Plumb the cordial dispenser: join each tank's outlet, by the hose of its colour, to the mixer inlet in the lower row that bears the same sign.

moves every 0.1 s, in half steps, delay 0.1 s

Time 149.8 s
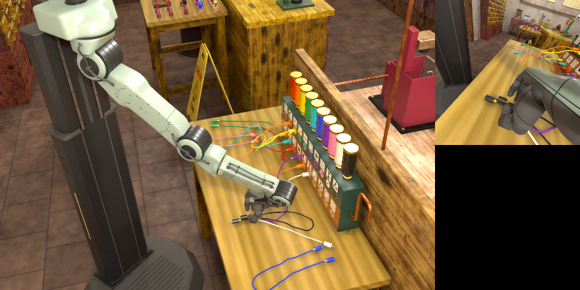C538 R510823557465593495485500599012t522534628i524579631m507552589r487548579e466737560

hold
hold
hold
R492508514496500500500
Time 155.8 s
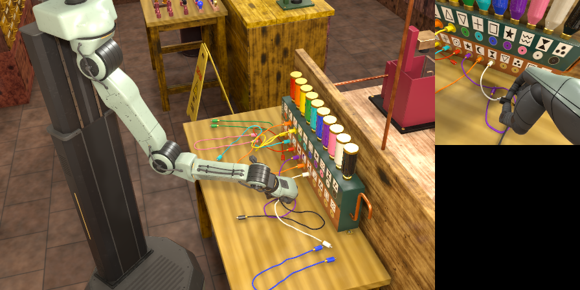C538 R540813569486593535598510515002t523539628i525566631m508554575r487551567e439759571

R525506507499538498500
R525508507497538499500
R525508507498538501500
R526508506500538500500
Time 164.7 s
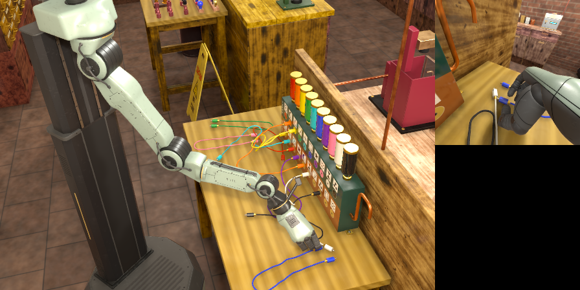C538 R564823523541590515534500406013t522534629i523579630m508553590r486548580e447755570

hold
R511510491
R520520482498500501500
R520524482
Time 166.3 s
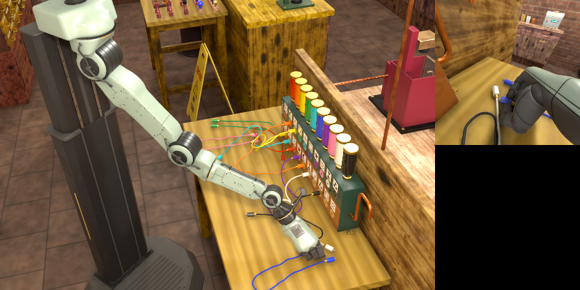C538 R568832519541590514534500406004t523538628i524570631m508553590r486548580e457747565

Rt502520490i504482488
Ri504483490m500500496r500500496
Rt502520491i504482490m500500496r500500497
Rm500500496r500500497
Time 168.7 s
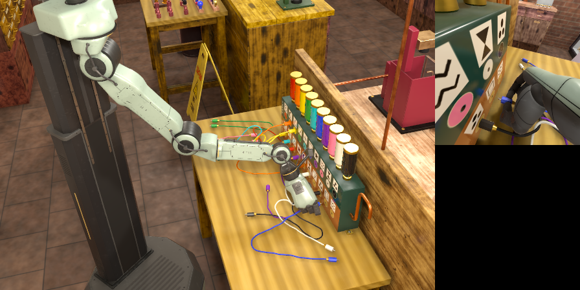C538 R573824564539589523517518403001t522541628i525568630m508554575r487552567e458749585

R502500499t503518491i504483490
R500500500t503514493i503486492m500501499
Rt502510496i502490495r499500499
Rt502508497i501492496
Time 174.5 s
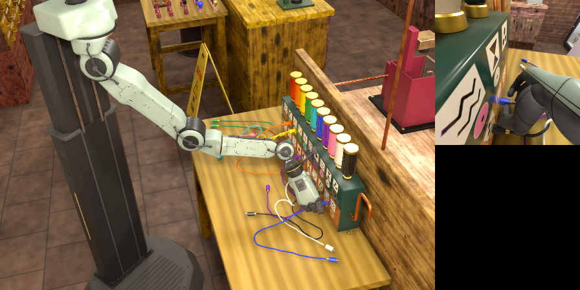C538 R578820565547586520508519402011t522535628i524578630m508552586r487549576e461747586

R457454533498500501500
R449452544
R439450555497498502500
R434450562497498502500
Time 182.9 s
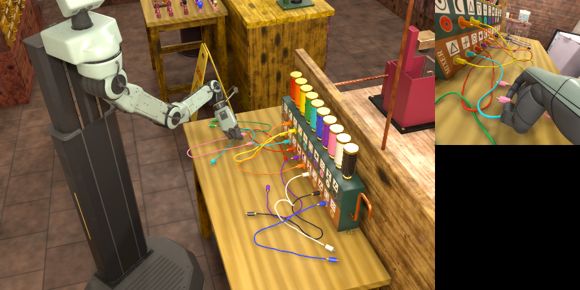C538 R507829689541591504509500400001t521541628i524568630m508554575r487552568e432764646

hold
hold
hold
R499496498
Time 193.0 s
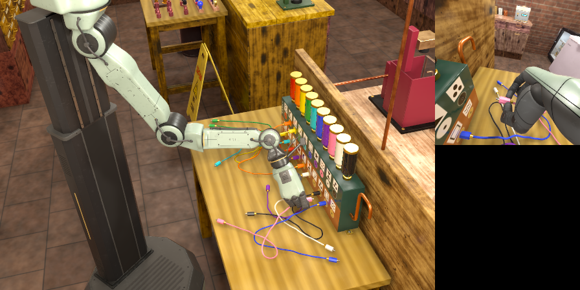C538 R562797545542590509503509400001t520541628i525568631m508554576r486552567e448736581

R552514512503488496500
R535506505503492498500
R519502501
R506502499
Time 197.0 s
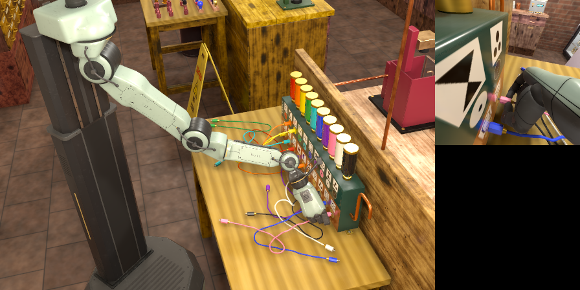C538 R580824551544589515511512401001t520541628i524569630m508554576r486552567e467743580

R517496506
R521496509
R522494511
hold
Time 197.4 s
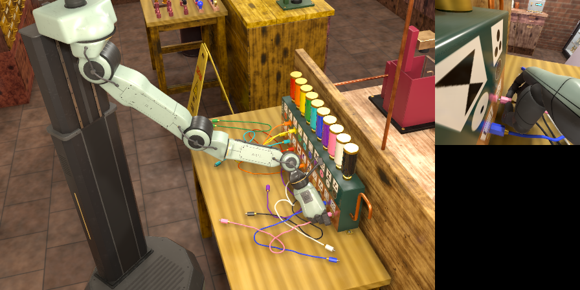C538 R581824550545588515510512401000t519542627i525569630m508554576r486552567e469742580

hold
R518490511
R516488512
R518492511
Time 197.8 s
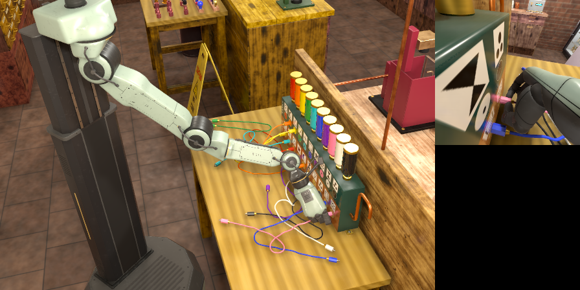C538 R582823551545588516510512401000t519542628i525569630m508554576r486552567e469742580

R519492510
hold
hold
R507498505
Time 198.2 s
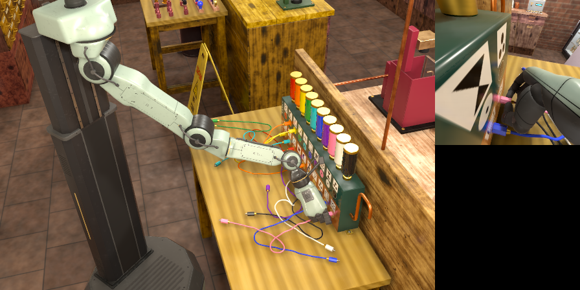C538 R582823551545588515510512401000t519542628i525569630m508554576r486552567e470740581

R498500501t505516492i503484491
R498500501t501506498i501494498
R500502500t499500500i501500500
Rt499499500i501500500
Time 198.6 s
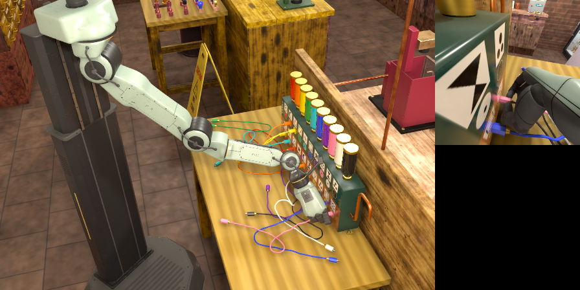C538 R582823551545588516510512401001t520541628i524570631m508554576r486552567e468743581

Ri500500499
Rt500499499i500500499
Rt499497499i499502499
Rt501494500i499507500m500499504r500499504
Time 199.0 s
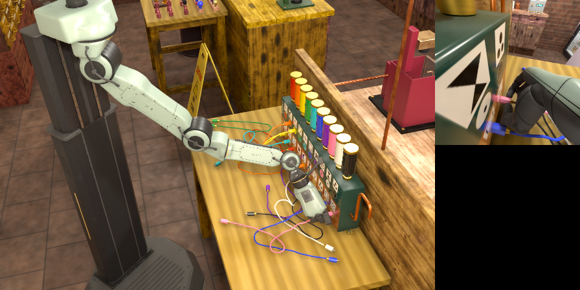C538 R582823551545588516511512401004t519539628i525571630m508554576r486552567e468743581

R498500501t502493501i498508500m500499507r500499506
R498500501t503494502i499505501m500500507r500499506
Rt503495502i500501500m500500507r500499506
Rt502496501i500499500m500500507r500499506
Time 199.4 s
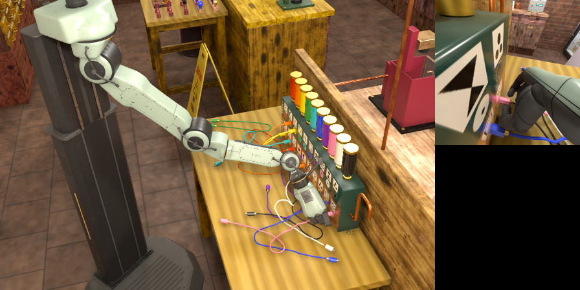C538 R581823550545588516511512401012t522534628i523578631m508553583r486550573e468743580

R500502504t501496501r500498505
hold
hold
R500502504m500500501
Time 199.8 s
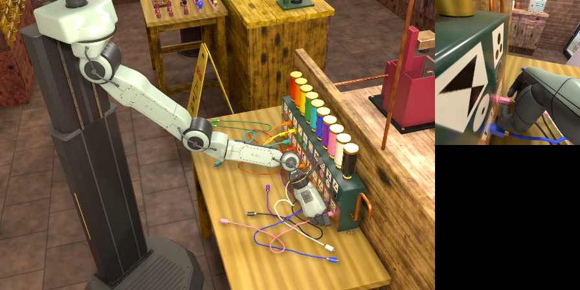C538 R581823550545588516511512401013t523533628i523578630m508553589r486548579e468743580

Rt499498501r500500501
R497498504
R492494502t499496501i500501500
R487488501498494501500
R482484496498486501500
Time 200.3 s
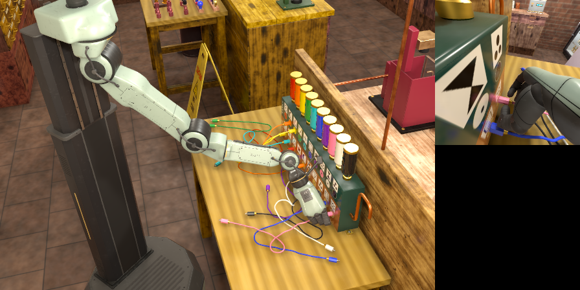C538 R580822551545588516511512401015t523531629i523578630m508553590r486548580e466744581

R476484495497476499500t499501500i500501500
R475484496497468499500t500503499
R475484496500464500500t500504499
R476484498500462500500
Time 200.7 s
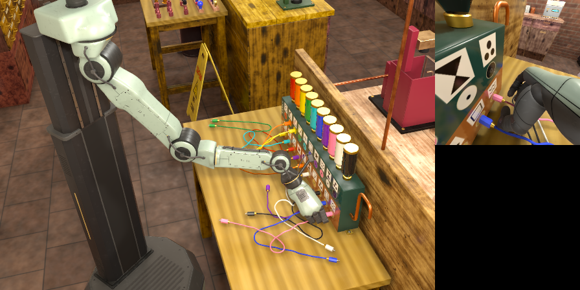C538 R575819551540589523531511405015t522532629i523579630m508553590r486548580e456753579

R474488499498462501500
R473490501498464501500
R473490501497464499500
R472490500497462499500
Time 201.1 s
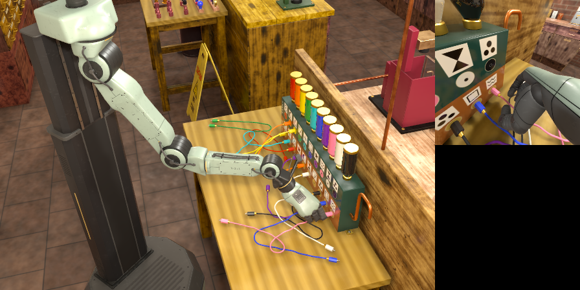C538 R569816551532589532556510418013t522534628i523579630m508553590r486548580e448758576

R471492502500462500500
R473492501500464500500
R473494501498464501500
R472496504498462501500
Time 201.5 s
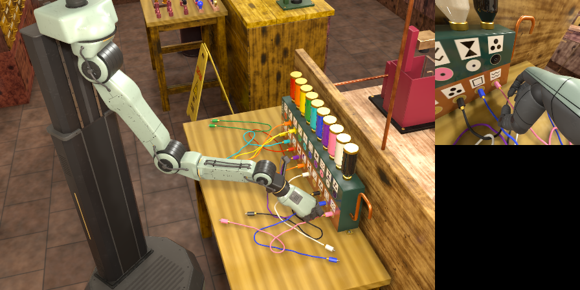C538 R562814552522590538577508437013t522534628i523579630m508553590r486548580e443760573

R472496504500462500500
R471496502499464498500
R471496502499464498500
R472496504498462501500
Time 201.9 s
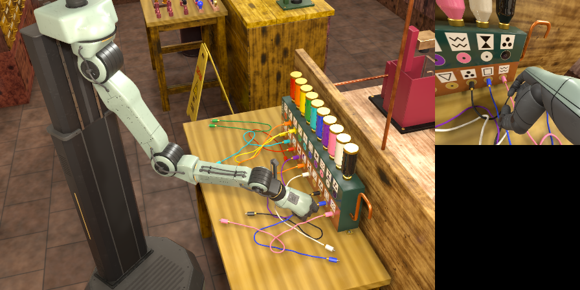C538 R556813553511590542592507461013t522534628i523579630m508553590r486548580e440761570

R473496506498462501500
R472498504500464500500
R471500505499464498500
R472498504499464498500
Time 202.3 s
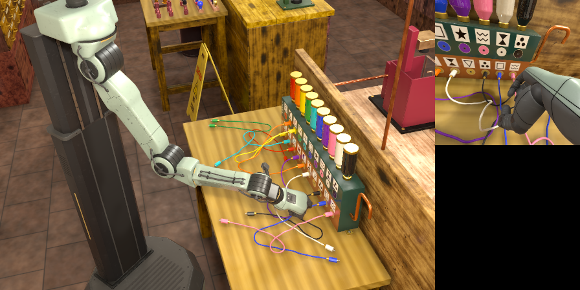C538 R549813554499591542599506488013t522534628i523579630m508553590r486548580e441760567

R473500506500462500500
R473500506500462500500
R472502507500464500500
R472500507499464498500
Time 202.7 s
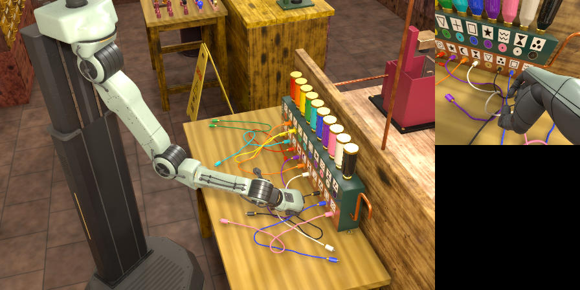C538 R542813555489591539599505516013t522534628i523579630m508553590r486548580e443758563

R472500507499464498500
R472502507499464498500
R473504506500464500500
R473504506500464500500
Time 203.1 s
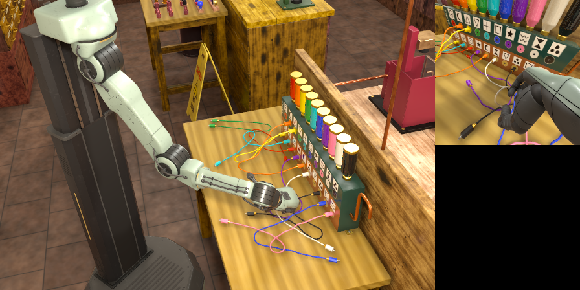C538 R535813556480592534590504543013t522534628i523579630m508553590r486548580e446756561

R473504508500464500500
R473504508499464498500
R473506508499462498500
R473508508500462500500
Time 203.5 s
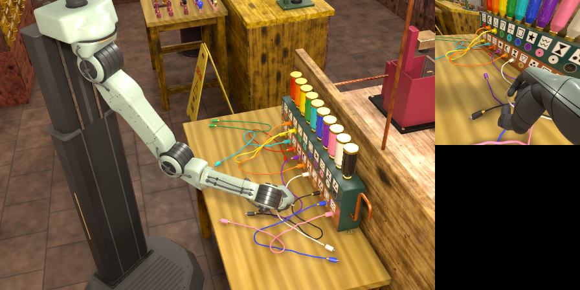C538 R529814558473592527575503566013t522534628i523579630m508553590r486548580e449753559

R474508507500464500500
R474510507502464499500
R474510507502464499500
R473510508500464500500
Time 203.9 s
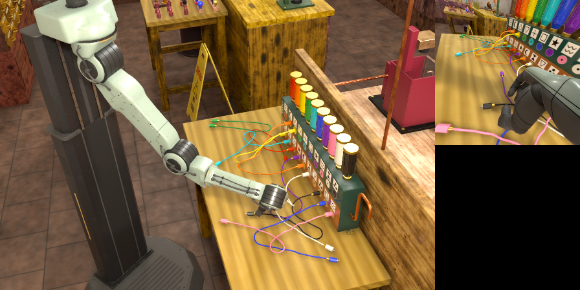C538 R523816559467593519553502585013t522534628i523579630m508553590r486548580e454749558

R474514507499464498500
R479516507501464497500
R483518507502464499500
R487518505502464499500
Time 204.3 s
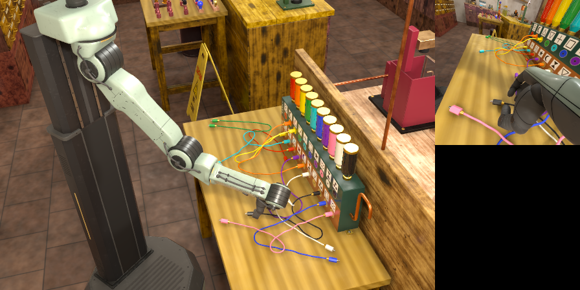C538 R517820560465593509527501596013t522534628i523579630m508553590r486548580e458747559

R493514504500470500500
R497512502500476500500
R498506501500486500500
R500502500500494500500
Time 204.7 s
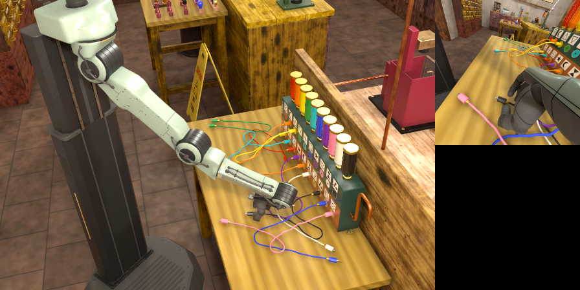C538 R516823561464593502506500600013t522534628i523579630m508553590r486548580e465740559

hold
hold
hold
R493508513500502500500
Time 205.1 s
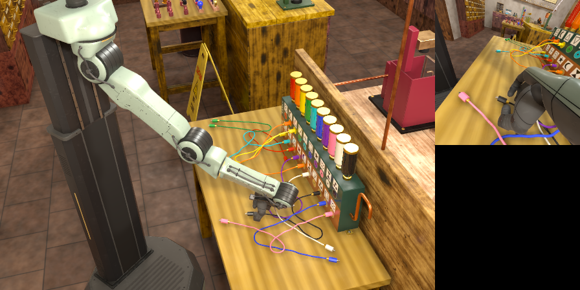C538 R516823560464593502505500600013t522534628i523579630m508553590r486548580e467738559

R488518523499504498500
R487522521
R491522512
R497524504
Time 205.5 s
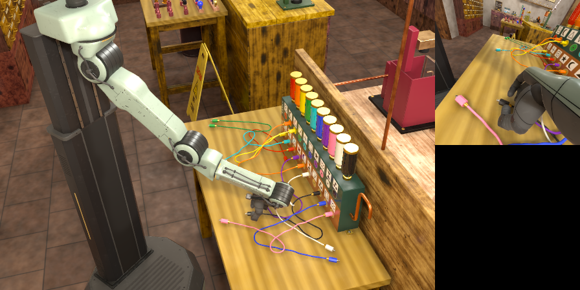C538 R514827564465594502506500600013t522534628i523579630m508553590r486548580e463743562

R500524500i500498500
R500520500t500503500i501495500
R500516500t500504500
Ri501495500
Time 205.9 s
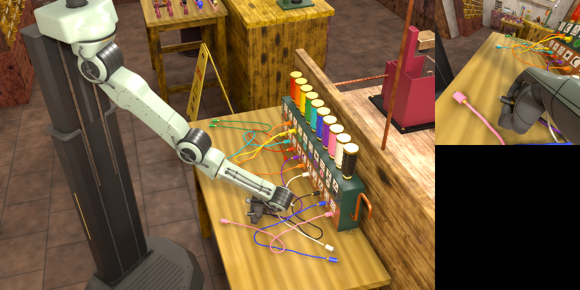C538 R513832565464593502506500600010t523535629i524576630m508553590r486548580e466740561

Rt499503500i500495500
Ri500495500
Rt499502500i500495500
Rt500498500i499500500
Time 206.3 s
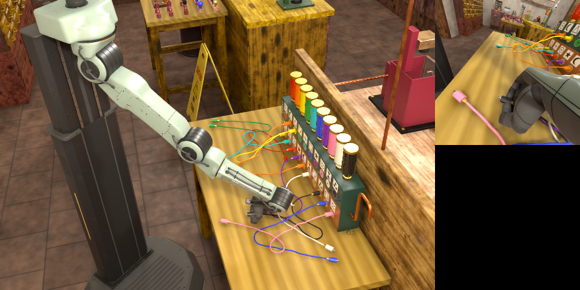C538 R513832565465594502506500600004t523538628i524571631m508553590r486548580e467739560

Rt500506497i501494496m500500498r500500498
Rt502514493i503487492m500499496r500500496
Rt502520490i504482489
Rt502514494i503486493m500500496r500500496
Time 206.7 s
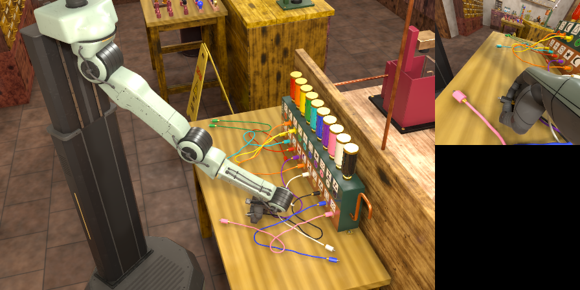C538 R513832565465594502506500600001t523540627i525569629m508552587r486548577e467739560

Rt501511496i502489495m500500496r500500497
Rt501508498i500492497m500500496r500500497
Rm500500496r500501497
Rm500500496r500501497
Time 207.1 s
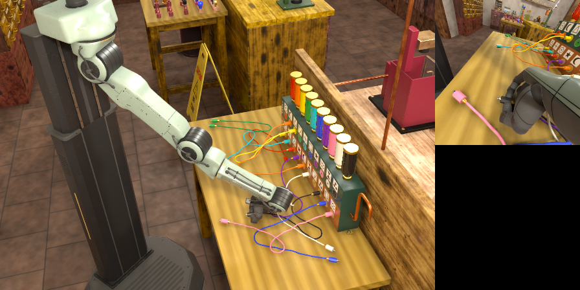C538 R513832565465594502506500600001t522540627i526569630m508552582r486548573e467739560

Rt502509496i501491495m500500496r500501497
Rt502511495i502489494m500500497r500501497
R496500497500504500500t502514494i502487493m500501498r500501497
R491496496500510500500t502516493i503485492m500501498r500501498
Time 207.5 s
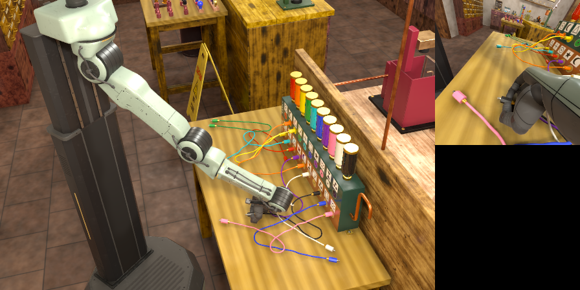C538 R513832565465594502507500600001t523540627i525568630m508552577r486550569e467739560

R485492494500514500500m500502498r500502498
R479488491500520500500t502512495i502488493
R474486490501526502500t502514493i503485491
R470484487501530502500t503517492i504484490
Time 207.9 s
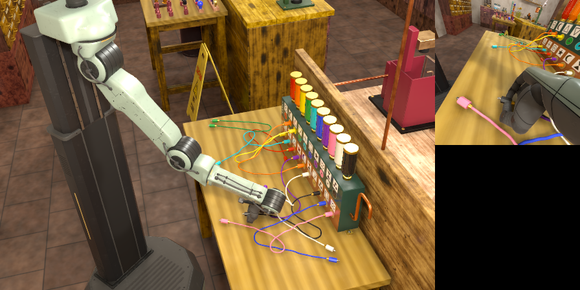C538 R510830563465594507520500598002t522540628i524569630m508554575r486552567e456749562

R471482484500534500500t503519490i504482488
R471482482500536500500
R476480481501538502500
R486480483503538501500i504482489
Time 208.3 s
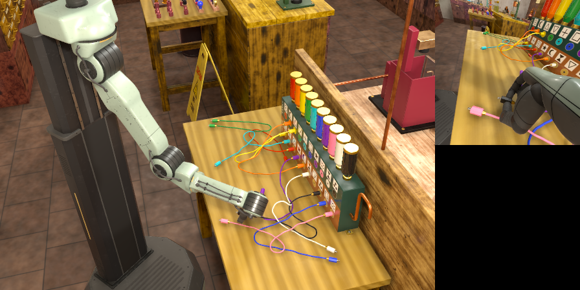C538 R504826560468594515545500589002t522541627i525568630m508554575r486552567e441759563

R493482483500536500500
R498482480500536500500
R502482478500538500500
R503482477500536500500
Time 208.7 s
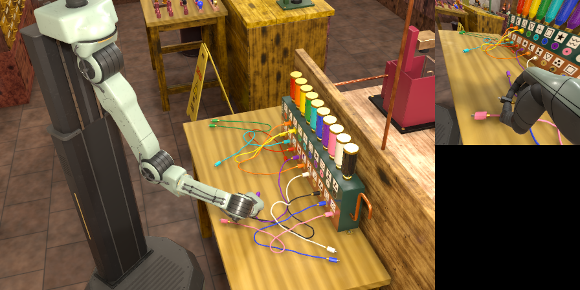C538 R503822556474594524568500573002t522541627i525568630m508554575r486552567e431764565

R507482475500536500500
R509480472500536500500t503516492i503484491
R509482472500536500500t502512495i502488494m500500499r500500499
R511482471500538500500t502508497i501491496r500501499
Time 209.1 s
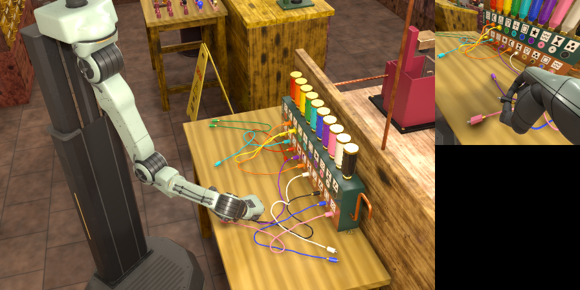C538 R505817551482593531586500551002t523541627i526568630m508554575r486552567e424766566

R512482473500538500500t502507497i501492496
R511482475500536500500t502508497i502491495r500500501
R512482477500536500500i502492495m500500501
R514482481499536498500
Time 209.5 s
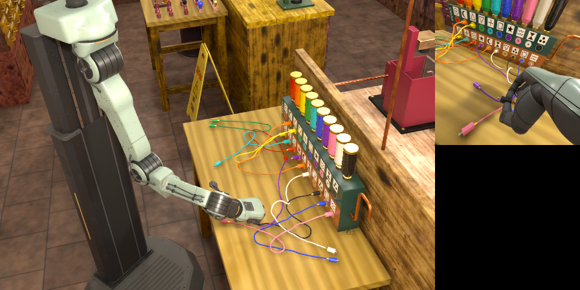C538 R508813545491593535597500524002t523540628i525569631m508554574r486552567e420768568

R515482485497536499500
R515484489498538501500
R515484494500538500500i501491495
R517484497500536500500t502511495i501489494
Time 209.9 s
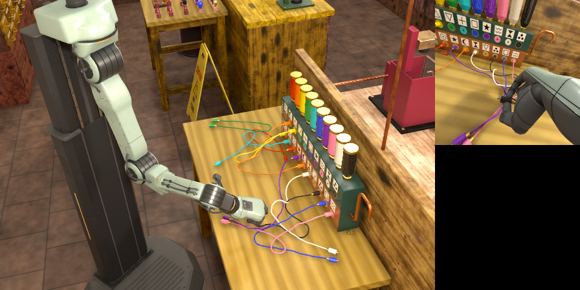C538 R512809542501593536600500496002t523540628i525569630m508554575r486552567e416770572

R521484500500536500500t502509496i501491495
R525482500500536500500t502511495i502489494
R528482500500536500500t502513495i502487493
R533482502501538502500t502515493i503485491
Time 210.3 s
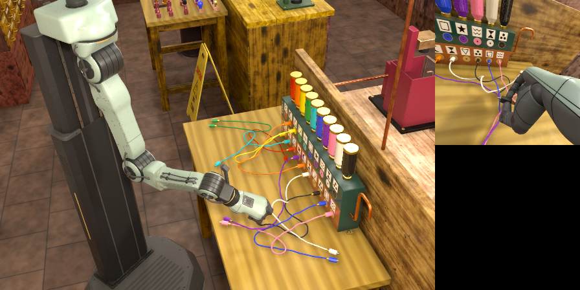C538 R517806542511593535595501468002t523540627i524569630m508554575r486552567e413771576

R536482503501538502500t503517492i504484490
R539482504501536502500t503519491i504482489
R541484504503536501500i503482488
R546482504503536501500
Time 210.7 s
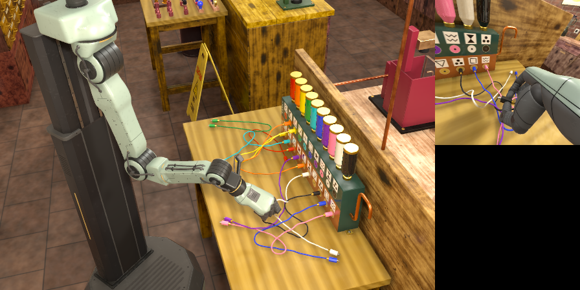C538 R526802542519593532582503443002t523541627i524568630m508554575r486552567e414771578

R549484505503536501500
R552484507503538501500
R555484508503538501500
R557486507503536501500
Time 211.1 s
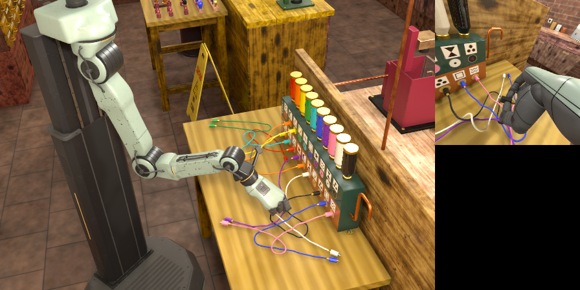C538 R537798543527592528562505422001t523541627i525568630m508554575r486552567e421769578

R559488508504536500500
R564490508504538500500
R565492509503538501500
R569494512503536501500
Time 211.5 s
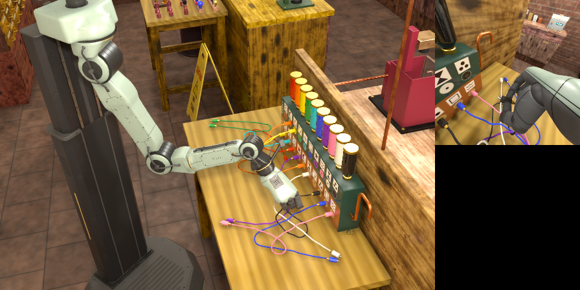C538 R551796545533592522538508408001t523541627i525568630m508554575r486552567e434765578

R574498513502536499500
R574506513502532499500
R571516515502528499500
R558518513502522499500
